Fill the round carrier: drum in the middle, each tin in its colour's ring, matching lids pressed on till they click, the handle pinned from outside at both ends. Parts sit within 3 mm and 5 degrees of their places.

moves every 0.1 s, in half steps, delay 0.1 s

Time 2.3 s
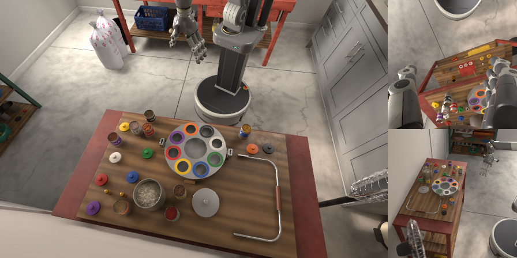C560 R489646449500600500584500445153t500408676i530590678m500590678r470590678e547556527

hold
R500496500
R500488500e500490500
R500478500e500476500
R500470500e500466500
R500462502e500462500
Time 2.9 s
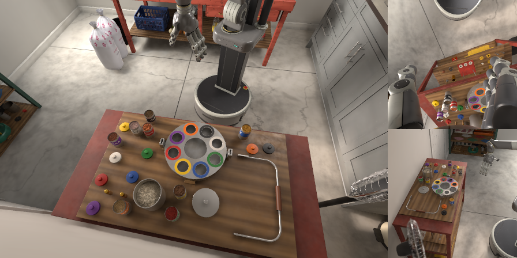C560 R489641449500600500584500445153t500408676i530590678m500590678r470590678e547552527

R500452500e500460502
R500450500e500460502
R498456500e500460500
R500458500e500460500
R500462500e500460500
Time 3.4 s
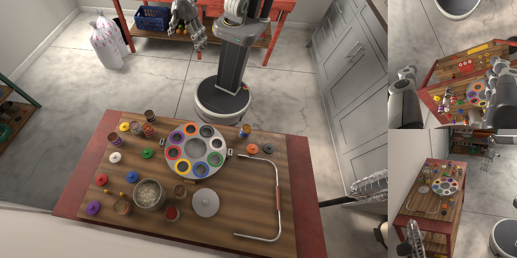C560 R489628449500600500584500445153t500408676i530590678m500590678r470590678e547540527

R500462500e500460500
R500460500e500460500
R500460500e500460500
R500460500e500460500
R500462500e500460498
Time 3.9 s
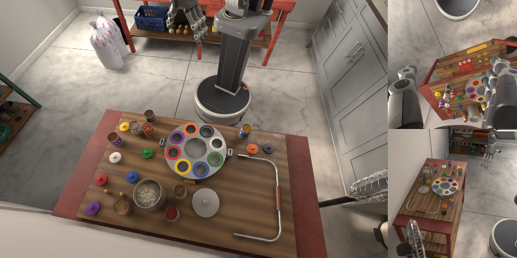C560 R489617449500600500584500445153t500408676i530590678m500590678r470590678e547529527

R500462500e500460500
R500460500e500460500
R500458500e500460500
R500460500e500460500
R500460500e500460500
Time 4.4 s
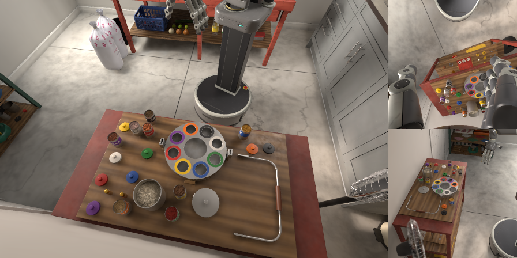C560 R489606449500600500584500445153t500408676i530590678m500590678r470590678e547518527

R500462500e500460500
R500462500e500460500
R500460502e500460500
R500462500e500460500
R500470500e498460498
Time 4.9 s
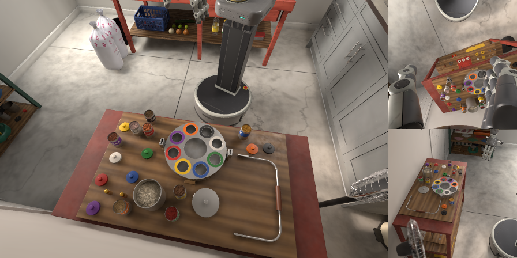C560 R490595449500600500584500445153t500408676i530590678m500590678r470590678e547507527

R500482500e498472498
Re500488500
R500498500
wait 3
R500500500
R502502500500502498500
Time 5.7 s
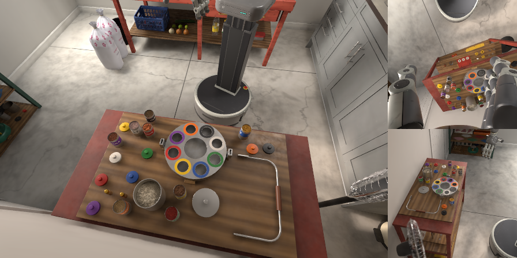C560 R489593449500600500584500445153t500408676i530590678m500590678r470590678e547503527

R504508498500506496500
R506512498498510496500
R510518495498514494500
R512522495500516494500
R514526493500520492500e501504486
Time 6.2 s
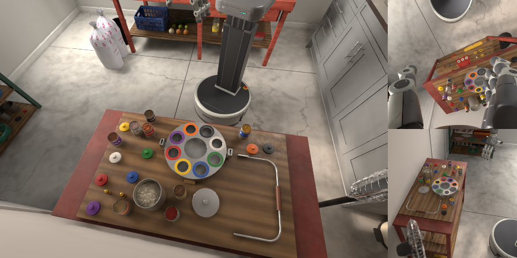C560 R492598448505600499576495435153t500408676i530590678m500590678r470590678e545503525

R516528491497524490500e503504484
R519530489497526488500e499504484
R518534491499528488500e499504482
R520538491499532488500e499504482
R521540489499536488500e501504482
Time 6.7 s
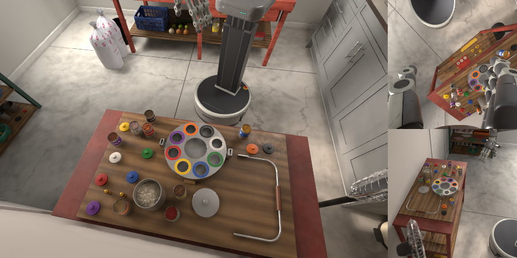C560 R497606445515599496557488418153t500408676i530590678m500590678r470590678e546505520

R521538489499540486500e503506480
R519540489501544486500e503506478
R519542489503546486500e505506476
R517540489503548488500e509508475
R517540489503552488500e513508475
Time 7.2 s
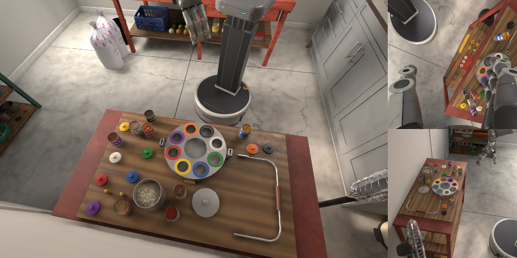C560 R503618441524597489515486402153t500408676i530590678m500590678r470590678e547507513

R515540489503554488500e515508473
R509538489503556488500e517508473
R505536490503558490500e519508473
R502532492503560490500e523508475
R498528492504562492500e525508475
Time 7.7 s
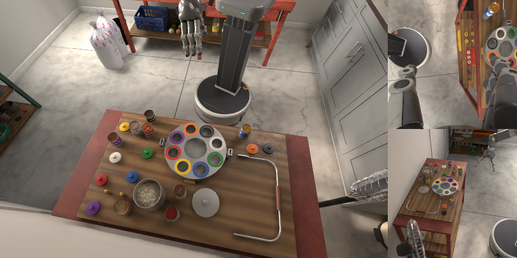C560 R505629438525594478453492412153t500408676i530590678m500590678r470590678e552509505

R494526492504562492500e529508476
R490522495502564494500e531508476
R484518495500564494500e535508480
R482512497500562496500e535510480
R478508499498560496500e539510482
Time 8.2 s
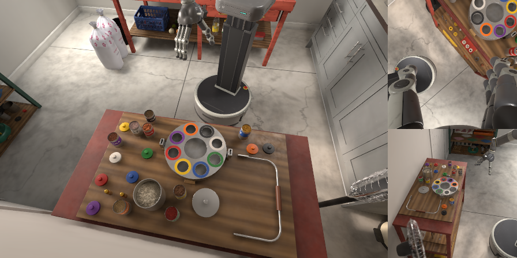C560 R501634436514593467410498456153t500408676i530590678m500590678r470590678e560512498

R478504497496558498500e541508484
R480502499496554498500e543508488
R482496503494550500500e543510490
R484494503494546500500e546510491
R488492503494540500500e544510494
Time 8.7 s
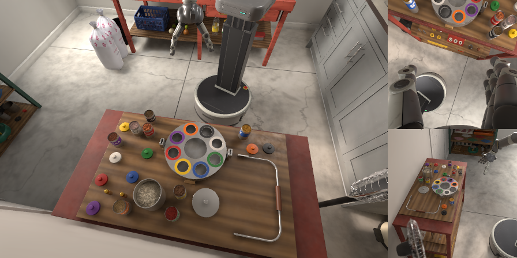C560 R495633436498591460400498500153t500408676i530590678m500590678r470590678e572515495

R492492504494536502500e544510496
R492490504492532504500e544508498
R496490506492528504500e542510500
R496488504492526502500e540510502
R496486504492524502500e538510502
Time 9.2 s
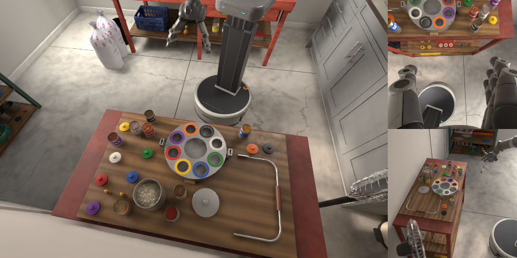C560 R493630437482588456406498533153t500408676i530590678m500590678r470590678e584517494

R498486504492520502500e536508504
R500486504492518502500
R500486504492518502500
R498486504494516502500
R498486502494512502500
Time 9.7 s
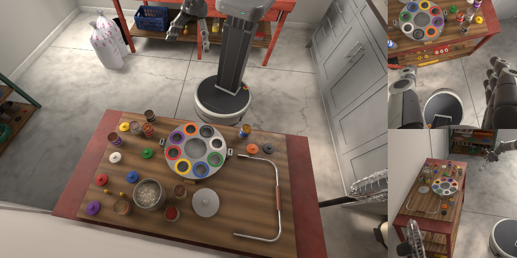C560 R493626438474585454412499548153t500408676i530590678m500590678r470590678e593519496

R500490502494510502500
R500492502494510502500
R500492502496508502500
R500492500498504500500
R500496502498502500500
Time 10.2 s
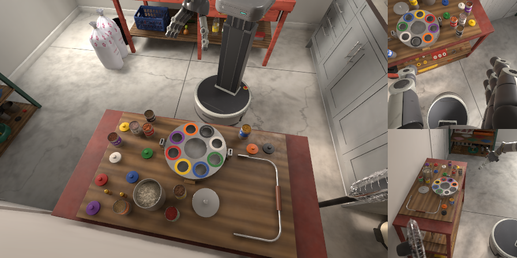C560 R493624439469582452416500554153t500408676i530590678m500590678r470590678e597521497

hold
R500500500
hold
hold
hold
B503500501
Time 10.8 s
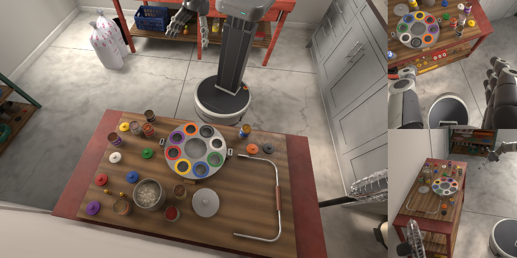C560 R492624439468582452416500555153t500408676i530590678m500590678r470590678e598521497

B510500504
B519500508
B529500513
B538501517
B546501520
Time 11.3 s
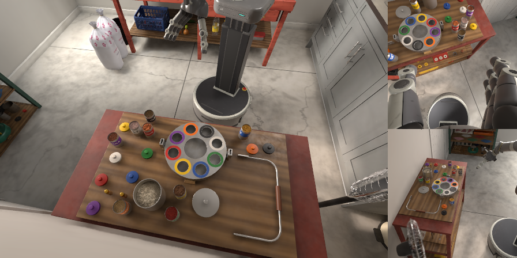C560 R491623428470582451415500552153t500408676i530590678m500590678r470590678e593520488

B553501521
R500500498 B559501523
B563501526
B565502528
B566502529
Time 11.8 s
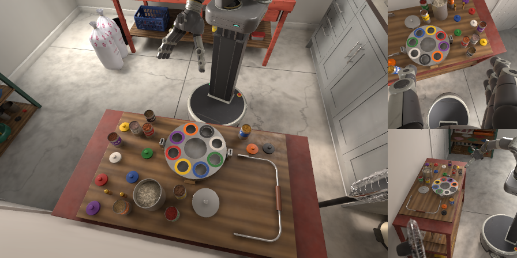C560 R487623394475582448410500544153t500408676i530590678m500590678r470590678e583520462

B567502526
B565502526
B562501525
B557501523
B551501522
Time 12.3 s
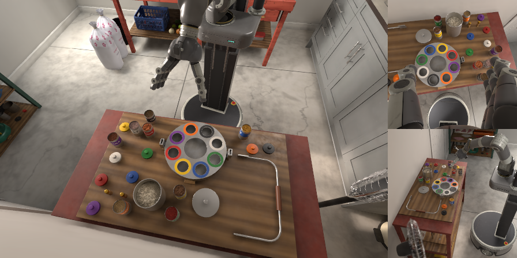C560 R486624355480582446406500535153t500408676i530590678m500590678r470590678e575521433

B544501519
B536501515
B527500511
B518500506
B508500503
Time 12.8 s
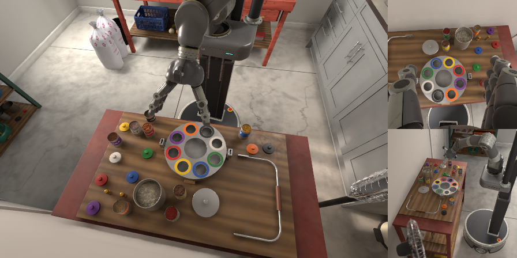C560 R488624333483582445404500529153t500408676i530590678m500590678r470590678e572521418

hold
R500498504
hold
hold
hold
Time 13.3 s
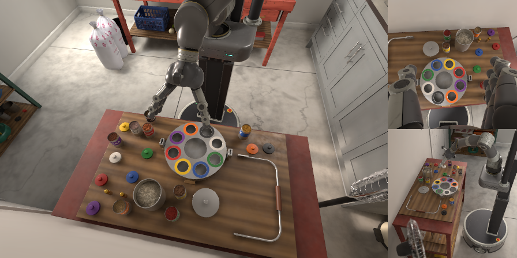C560 R488624332483582445404500529153t500408676i530590678m500590678r470590678e572521418

hold
R489514485502500500500t500506500i500494500m500494500r500494500
R476532465504500500500t500512500i500488500m500488500r500488500e479518441
R463546448506500498500i500489500m500489500r500489500e477538413
R458556438506498498500t500504501i500501500m500501500r500501500e472550401
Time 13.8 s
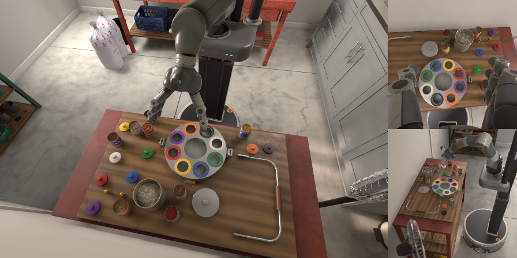C560 R485628327484583447404500529142t500416677i530581679m500581679r470581679e569525406

R456560436506498498500t500510502i500496501m500496501r500496501e465554404
R454560436506498498500t500500499i500497499m500497499r500497499e461556410
R454560434506500498500t500501498i500497499m500497499r500497499
R454560434506500500500t500498498i500502499m500502499r500502499
R454560434504498500500t500512502i500495501m500495501r500495501
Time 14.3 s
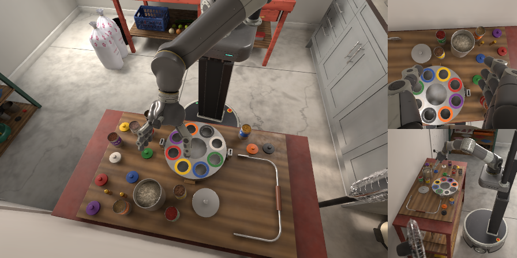C560 R472645309487587453404500527134t500421676i530577678m500577678r470577678e558542381

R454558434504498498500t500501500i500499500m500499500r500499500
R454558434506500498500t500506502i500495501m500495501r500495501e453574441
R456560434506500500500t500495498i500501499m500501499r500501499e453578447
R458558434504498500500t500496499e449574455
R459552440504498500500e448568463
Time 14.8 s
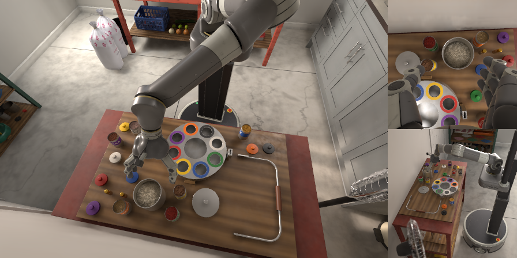C560 R460662290489590458403500526128t500424677i530575678m500575678r470575678e543562365

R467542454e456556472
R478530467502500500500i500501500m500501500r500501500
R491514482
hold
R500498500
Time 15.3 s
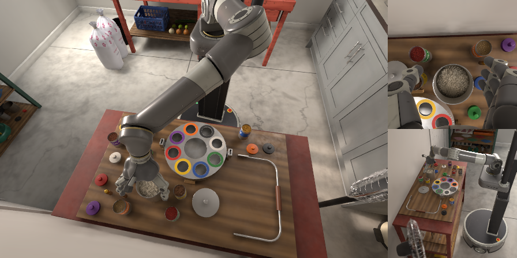C560 R454671281490592461403500526132t500421676i530577678m500577678r470577678e536571361

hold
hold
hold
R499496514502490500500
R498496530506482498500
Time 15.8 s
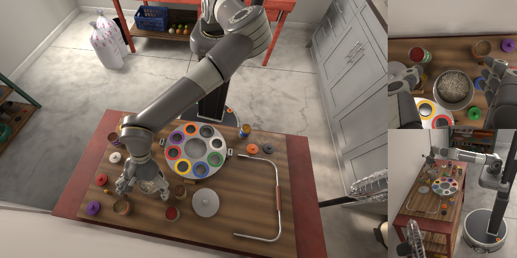C560 R454671282491592461403500523132t500421676i530577678m500577678r470577678e535570361

R500498544510476497500
R507500548512472497500
R506500542512476499500
R506500530508482500500
R503502516504490500500
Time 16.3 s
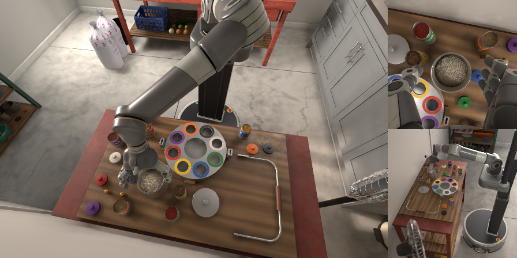C560 R455671293499595468400499501132t500421676i530577678m500577678r470577678e531563363

hold
R500500500502500498500
hold
hold
R500518502e504516494
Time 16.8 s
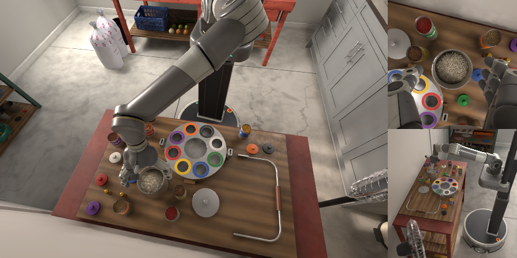C560 R455671294500595469400500500132t500421676i530577678m500577678r470577678e531563363

R500538502t500504499i500495500m500495500r500495500
R500546500t500504501i500497501m500497501r500497501
R498544500t500514502i500493502m500493502r500493502
R500542502t500501500i500498500m500498500r500498500
R500536500t500510502i500493501m500493501r500493501
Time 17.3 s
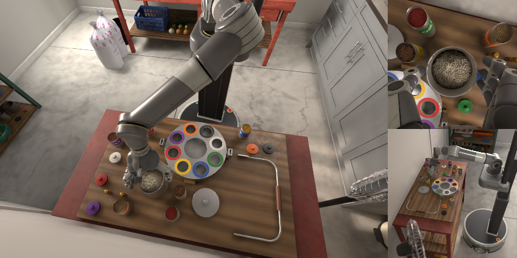C560 R455682294501595469400500500119t500430677i530571679m500571679r470571679e529570361

R500520498t500496499i500500499m500500499r500500499
R500506500t500504500i500498500m500498500r500498500
Rt500496498i500503499m500503499r500503499
Rt500501498i500498499m500498499r500498499
Rt500508499i500489500m500490500r500490500
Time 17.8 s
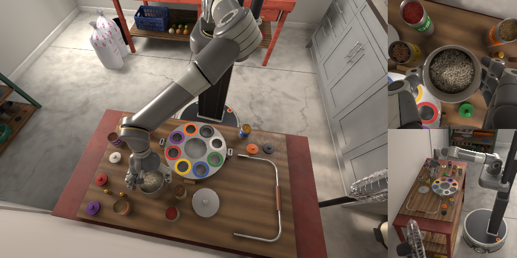C560 R455685294500595469400500500118t500429676i530570678m500570678r470570678e529572360

Rt500511500m500488500r500488500
Rt500510500i500489500m500489500r500489500
Rt500496500i500496500m500501500r500495500
Rt500496500i500501500m500499500r500501500
Rt500508501i500497500m500494500r500496500
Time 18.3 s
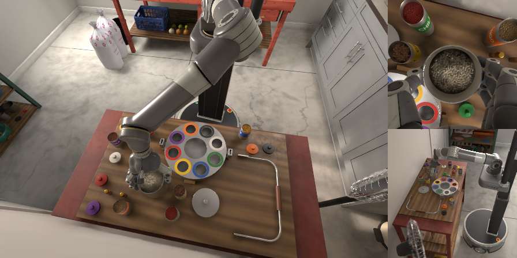C560 R455685294500595469400500500109t500432676i530558678m500564678r470558678e529572360

Rt500522500i500490500m500487500r500490500
Rt500531499i500485499m500483500r500485499
Rm500482500
Rt500531498i500483499m500477500r500482499
Rm500477499
R500496502i500484499
R502478504m500478499
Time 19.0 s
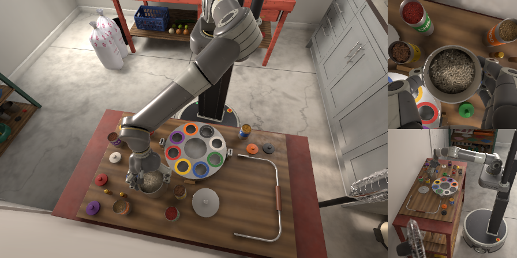C560 R455684294500595469400500500103t500436676i530555678m500562678r470555678e529571360

R509456510
R530442526e539454518
R551438545
R567448558
R574464568502500500500
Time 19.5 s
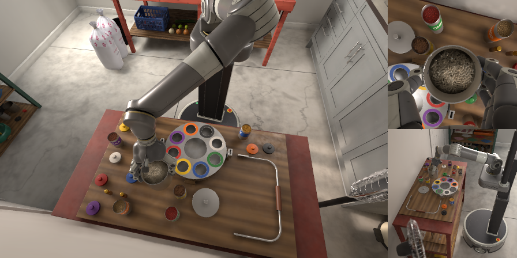C560 R467670305500595468400500500103t500436676i530555678m500562678r470555678e540557367

R576484574
R580496574e564458542
R580504574
R580506574
R578510572
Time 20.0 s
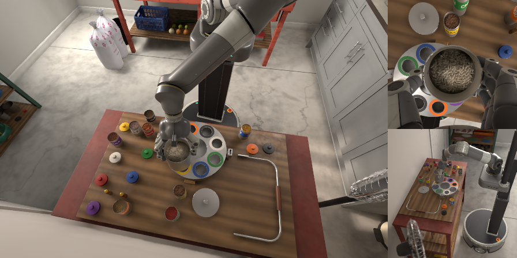C560 R487670324500595469400500500103t500436676i530555678m500562678r470555678e558544380

R572514568e548478539
R557514553e540488530
R538512536
R519506519
hold
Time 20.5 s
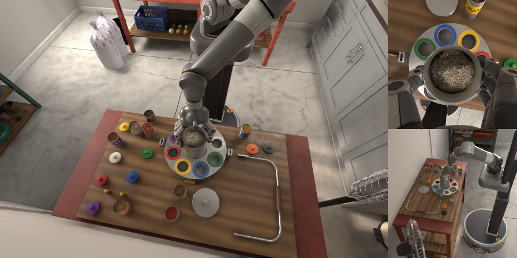C560 R500673336500595469400500500103t500436676i530555678m500562678r470555678e567540387

hold
R500500500
R500502502
R498510502
R498520500
